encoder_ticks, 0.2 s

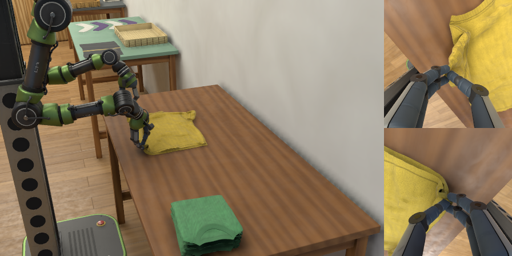R joints 5 -28 124 31 -63 138, 343 -180 44, 2 10 -100, -85 -52 -7, 0, tips 0 -5 146, 12 7 148, -12 0 147. L joints -15 -22 132 14 -71 159, 358 119 106, 0 0 -100, 81 -59 0, 0, tips 0 7 146, 12 -5 148, -12 -4 148. Torso joints 671. Base. Camera 62 -1770 876, 27 86 -43, 95 -31 -3
2107,1724,3460,2402,1329,3622,0,0,-5,146,12,7,148,-12,0,147,1876,1792,3547,2208,1236,3859,0,0,7,146,12,-5,148,-12,-4,148,671,0,0,2048

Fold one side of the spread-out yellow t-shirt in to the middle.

2103,1683,3462,2412,1389,3584,0,0,11,138,12,-9,141,-12,-11,141,1869,1779,3578,2210,1217,3859,0,0,-10,138,12,10,141,-12,10,141,671,0,0,2048
